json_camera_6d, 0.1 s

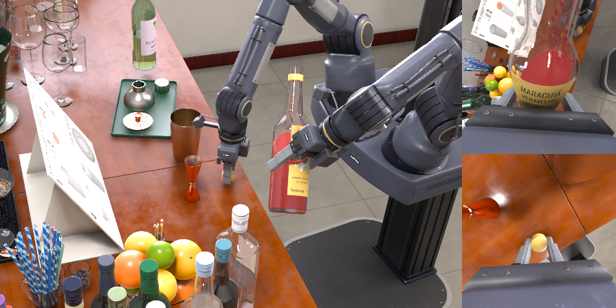R -5 53 1986, -6 78 62, 21 -60 78, 31. L 118 27 1596, -65 50 57, 71 12 70, 78. Base. Camera 1294, 6 -78 -62
{"right": {"position": [-0.005, 0.053, 1.986], "rotation": [-0.976, -0.175, 0.132, 0.212, -0.595, 0.775], "gripper": 0.031}, "left": {"position": [0.118, 0.027, 1.596], "rotation": [-0.284, -0.856, 0.431, 0.706, 0.117, 0.698], "gripper": 0.078}, "base": [0.000, 0.000, 0.000]}

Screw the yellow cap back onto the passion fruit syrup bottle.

{"right": {"position": [-0.002, 0.027, 1.965], "rotation": [-0.981, -0.154, 0.116, 0.184, -0.573, 0.799], "gripper": 0.000}, "left": {"position": [0.114, 0.024, 1.598], "rotation": [-0.283, -0.856, 0.432, 0.705, 0.120, 0.699], "gripper": 0.068}, "base": [0.000, 0.000, 0.000]}
